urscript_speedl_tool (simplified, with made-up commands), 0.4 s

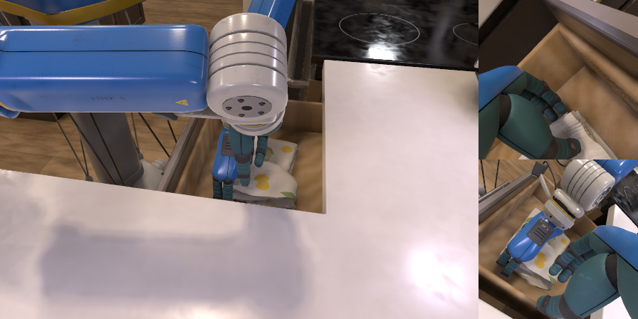R 13 350 349, -2 99 -10, 24 10 96, 30, tips 15 24 125, 21 69 126, 4 70 125. L -24 509 444, 2 99 10, 18 -10 98, 36, tips 15 -22 124, 21 -73 125, 4 -72 125. Base. Camera 1289, 0 69 72, 100 0 0

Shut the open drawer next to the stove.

right: speedl(in_tool([0.000, 0.000, 0.000, 0.00, 0.00, 0.00]), a=5)
right: rq_move(173)
right: set_thumb([0.000, 0.000, 0.000])
right: set_index([0.000, 0.000, 0.000])
right: set_middle([0.000, 0.000, 0.000])
left: speedl(in_tool([0.000, -0.003, -0.002, 0.03, -0.01, 0.00]), a=5)
left: rq_move(165)
left: set_thumb([0.000, 0.000, 0.000])
left: set_index([0.000, 0.000, 0.000])
left: set_middle([0.001, 0.003, 0.004])
set_base([0.000, 0.000, 0.000])
